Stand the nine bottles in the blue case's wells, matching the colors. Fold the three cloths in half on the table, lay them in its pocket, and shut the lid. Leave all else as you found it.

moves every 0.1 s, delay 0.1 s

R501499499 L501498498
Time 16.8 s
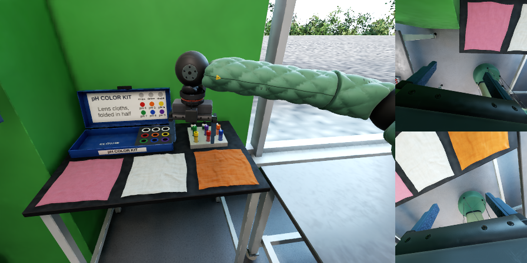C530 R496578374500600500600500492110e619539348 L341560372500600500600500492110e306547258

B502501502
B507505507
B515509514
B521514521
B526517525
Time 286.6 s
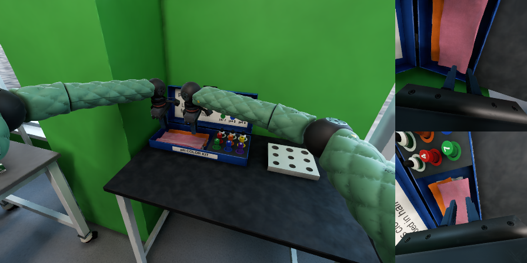C530 R498612448506598519469520407030e594565356 L458611463507598521469522408022e375542353

R527475474497500501500 L514462499503500499500e512489505
R528474473497500501500 L515461499503500499500e513489505
R527475473496500501500 L516462500503500499500e515491506
R527476472496500501500 L519464503503500499500e519492508
R528478470497500501500 L522464506504500499500e523491510
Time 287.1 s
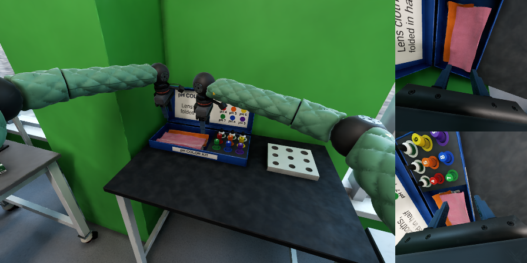C530 R511600435505599514469514406060e611561351 L466592464509596526469528409044e378533354

R528482467497500501500 L525469508505500499500e525494511
R528487464496500501500 L529471510505500498500e528496512
R527492462497500501500 L532474512505500498500e533496514
R525496461497500501500 L532477513505500498500
R525498460 L533477514505500498500
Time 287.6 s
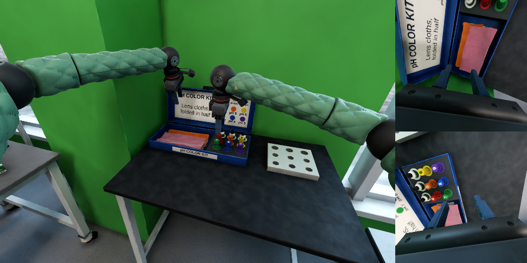C530 R525593417503600509469510406060e629561342 L480577470512593534470536412044e389527357

R525499460498500501500 L532477514505500499500
R525499460497501501500 L532478513505500499500
R524499460 L532478513505500499500e540498512
R523499460498500500500 L532478515506500498500e540499511
R524499460498500500500 L532479517506500498500e541502510
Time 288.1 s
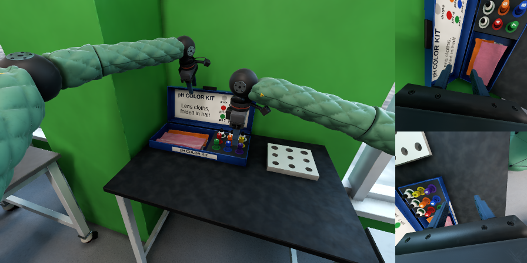C530 R538593395502600506468506406060e646563329 L498566478514589542471545415044e404523362

R523499461497500501500 L528485520505500498500e545506512
R523499460 L527490526504500499500
R523499460498500500500 L522498531503500499500
R523498461498500500500 L518504532
R519499466498500500500 L510507529502500499500
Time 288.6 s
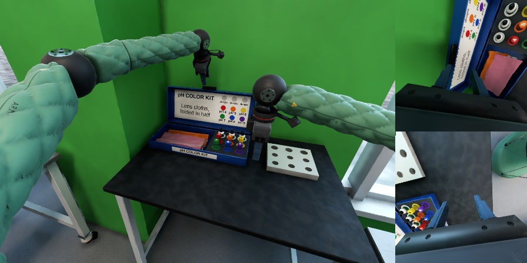C530 R551593374500600503468503405060e661564314 L512561493516586548472551419044e426526367

R516499471498500500500 L507507525
R511498477 L503505519
R508498484499500500500 L503504512502500500500
R504498491 L500501505
hold
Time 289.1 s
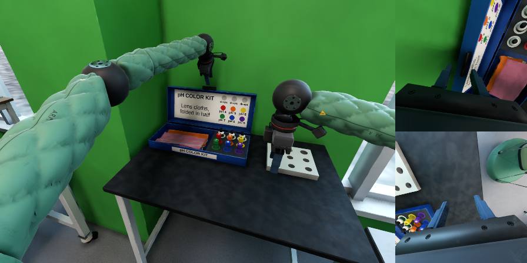C530 R558593362500600501468501405060e667564306 L516565504517585550472553420044e439531368

hold
hold
hold
hold
R498499499
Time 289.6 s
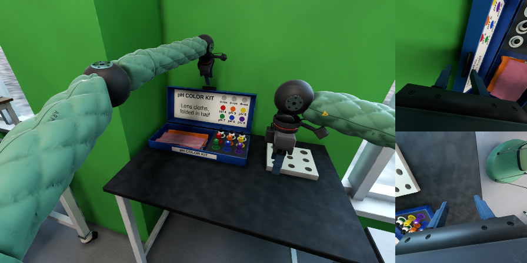C530 R559593362500600500468500405060e668564306 L516565504517585550472553420044e439531368

hold
hold
R498498499
hold
hold
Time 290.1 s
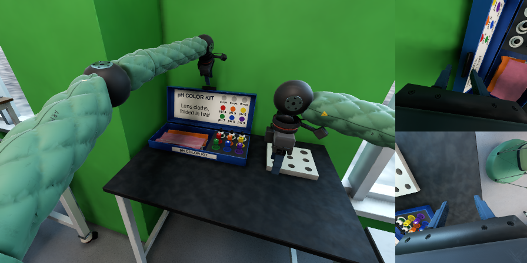C530 R558593362500600500468500405060e667564306 L516565504517585550472553420044e439531368

L499505499
L499512500e521513502
L499519501e520517502
L499521501e520520503
L498523501e521521503
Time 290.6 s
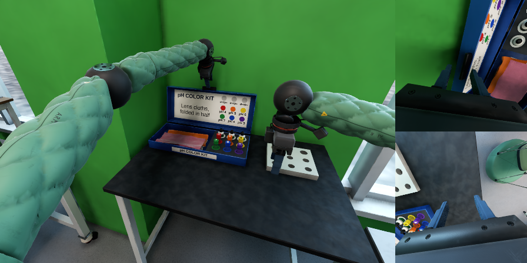C530 R558594362500600500468500405060e667564306 L516572506517585550472553420044e439535369

L499518501
L499513499
L499508498
L498503498
hold
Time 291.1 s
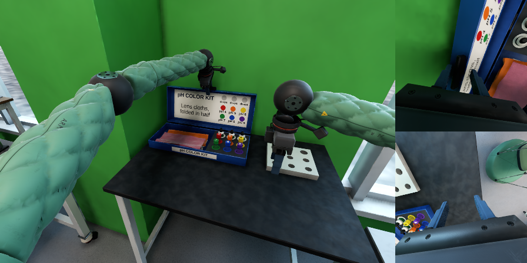C530 R558593362500600500468500405060e667564306 L516581507517585550472553420044e440538370

hold
hold
L497496493499500500500
L495495488498500501500
L494493485497500501500
L493493483496500501500
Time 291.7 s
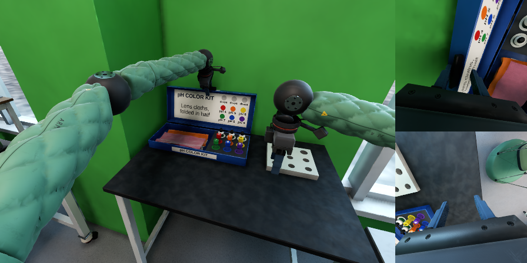C530 R558593362500600500468500405060e667564306 L515580504516586549472551419045e436536369

L493493481495500501500
L492494479494500502500
L492494479494500502500
L492495478495500502500e500500500
L492496478495500502500e500499500
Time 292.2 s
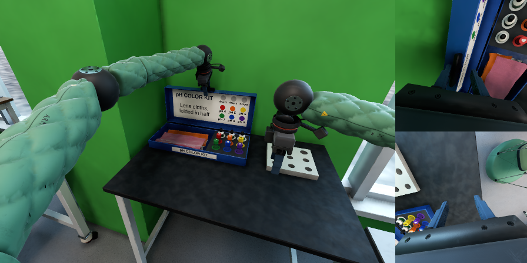C530 R558593362500600500468500405060e667564306 L512577494513591540471542414045e428533368

L492496478494500502500e501501499
L493497481495500501500e504502501
L494498484496500501500e505503501
L495498488497500501500e507506502
L497498492498500500500
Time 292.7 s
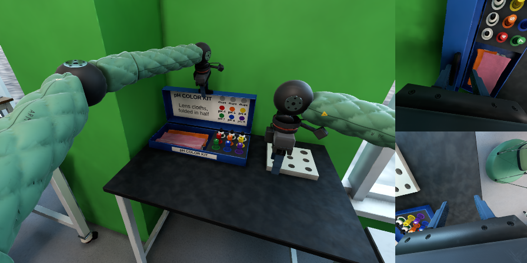C530 R558593362500600500468500405060e667564306 L509577485510594532470534411044e422530367

L498499495
L498498497499500500500
hold
hold
hold
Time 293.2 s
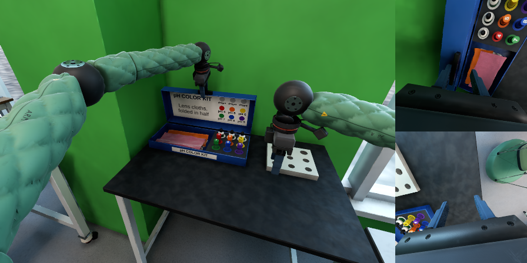C530 R558594362500600500468500405060e667564306 L508577484510595531470532410044e422530367

hold
L498499498
L497499498
hold
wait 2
L498498498502500500495
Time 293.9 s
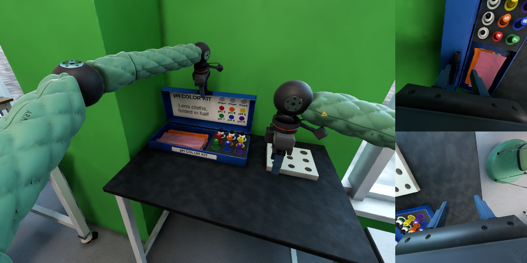C530 R558594362500600500468500405060e667564306 L508577484510595531470533410044e421530367

L497497495504500499500
L495498489504500498495
L493500484505500498495
L492503480506500498495
L492505478506500498495
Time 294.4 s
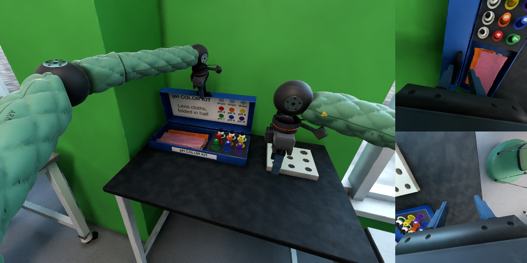C530 R558594362500600500468500405060e667564306 L506578478513591539471541414032e409530365

L492506478506500498495e478504495
L493507478506500498495e480503495
L493508479507500498495e480506495
L493509480507500497500e480508495
L492510480507500497500
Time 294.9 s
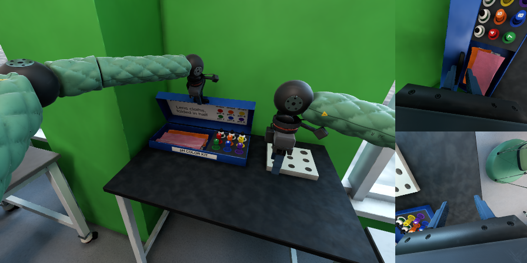C530 R559594362500600500468500405060e668564306 L503582467517585551473553420023e393529360

L492511480508500497500
L493512481508500497500
L493513482508501497500
L493514482509501497500
L493514483509500497500
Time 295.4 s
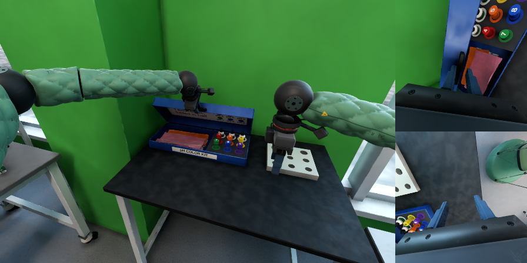C530 R559593362500600500468500405060e668564306 L499589457521574563476567430023e380533356

L494515483508500497500e488515497
L495515484508500497500e489516497
L495515486509500497500e491518498
L494518485509500497500e490525498
L494517487508500497500e491524498
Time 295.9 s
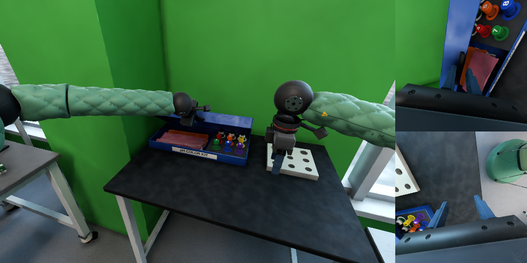C530 R559594363500600500468500405060e668564306 L497599449525561575480579442023e371542353

L495518487508500497500e492525498
L496518488508500498500
L496519489507500498500
L497519490507500497500
L496519490508500497500
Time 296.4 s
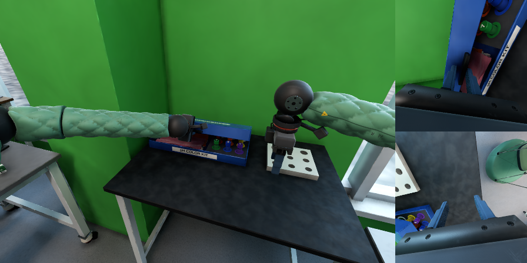C530 R559593363500600500468500405060e668564306 L495610444528549583484587453023e365555350

L496518491507500498500
L497517493506500498500
L498516494506500498500
L498516495506500498500
L499514496505500498500e501520499
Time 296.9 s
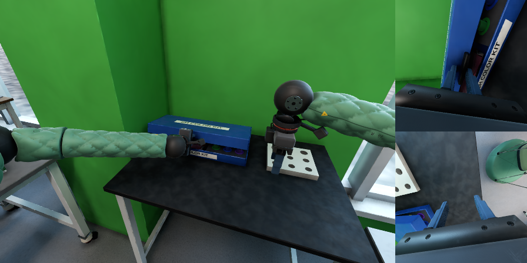C530 R559593363500600500468500405060e668564306 L493620440529538588488593464023e363568348

L499512496505500498500e503517500
L499508497
L499505498502500500500
hold
hold
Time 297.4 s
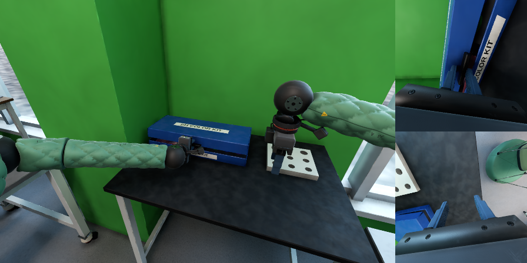C530 R559594363500600500468500405060e668564306 L493625439530533590489594469023e362573347

hold
L499499499501500499500
L499501499502500499500
L499503499
L499504499
L499504498
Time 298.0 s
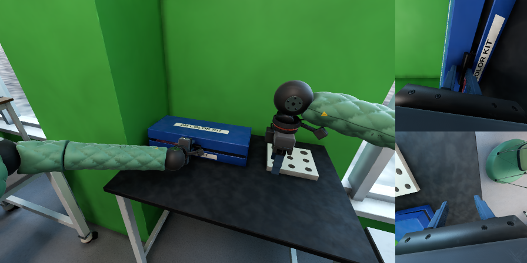C530 R559594363500600500468500405060e668564306 L493626439530531590490595470023e362575347

L499504498
L499504498
L500504498
L500503499
L499502499
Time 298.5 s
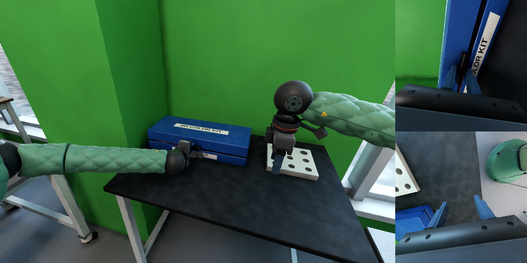C530 R559594363500600500468500405060e668564306 L493629439530531590490595470023e362577347

L499502499
L499502499
L499501499
L499502499
hold
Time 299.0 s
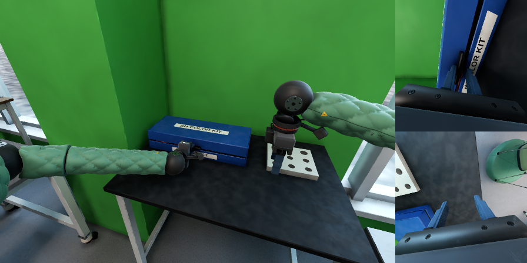C530 R559594363500600500468500405060e668564306 L493630439530531590490595471023e362578347

L499503499
L499503499500500500500
hold
hold
hold
